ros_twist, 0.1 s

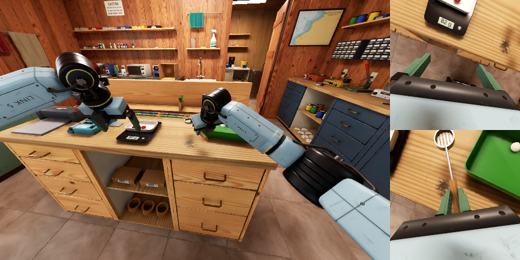R 612 60 79, 48 27 -83, 54 -84 3, 17. L 473 331 153, 40 5 -92, 13 -99 1, 110. Camera 110 13 380, 86 12 -50, 14 -99 0

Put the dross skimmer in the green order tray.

right_twist: {linear: {x: 0.115, y: -0.160, z: 0.037}, angular: {x: -0.19, y: -0.13, z: 0.40}}
right_gripper: {position: 0.000}
left_twist: {linear: {x: 0.000, y: 0.000, z: 0.000}, angular: {x: 0.00, y: 0.00, z: 0.00}}
left_gripper: {position: 0.110}
